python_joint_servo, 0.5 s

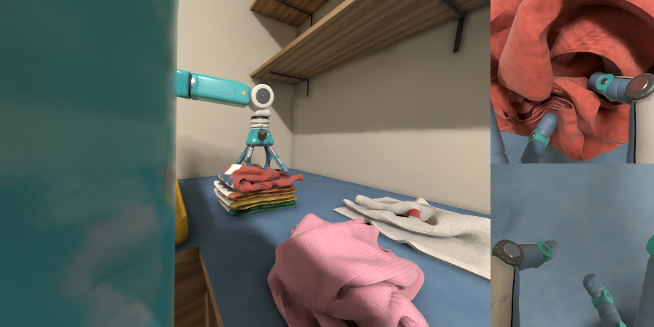R joints 100 73 -84 96 107 -89 -120, 489 -322 164, 0 -1 -100, -96 29 0, 34, tips 0 -24 123, 91 0 113, 0 24 123, -96 0 109. L joints 73 97 -72 101 -78 83 -145, 419 495 98, 0 -1 -100, -97 -25 1, 43, tips 0 29 123, 95 0 109, 0 -28 123, -96 0 108. Torso joints 346. Base. Head 60 9. Camera 125 80 195, 50 85 -15, 86 -51 0
right.servo_j([1.737, 1.277, -1.466, 1.677, 1.865, -1.552, -2.095])
right.gripper.move(0.034)
right.move_thumb(0.000, -0.024, 0.123)
right.move_index(0.091, 0.000, 0.113)
right.move_middle(0.000, 0.024, 0.123)
right.move_ring(-0.096, 0.000, 0.109)
left.servo_j([1.278, 1.690, -1.252, 1.766, -1.353, 1.441, -2.525])
left.gripper.move(0.043)
left.move_thumb(0.000, 0.029, 0.123)
left.move_index(0.095, 0.000, 0.109)
left.move_middle(0.000, -0.028, 0.123)
left.move_ring(-0.096, 0.000, 0.108)
torso.move(0.346)
base.move(0.000, 0.000, 0.000)
head.move(1.039, 0.150)

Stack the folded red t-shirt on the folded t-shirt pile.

right.move_index(0.095, 0.000, 0.109)
right.move_middle(0.000, 0.023, 0.123)
right.move_ring(-0.096, 0.000, 0.108)
left.servo_j([1.252, 1.690, -1.261, 1.774, -1.363, 1.400, -2.516])
left.move_thumb(0.000, 0.028, 0.123)
left.move_index(0.097, 0.000, 0.108)
left.move_middle(0.000, -0.029, 0.123)
left.move_ring(-0.096, 0.000, 0.109)
head.move(1.037, 0.151)
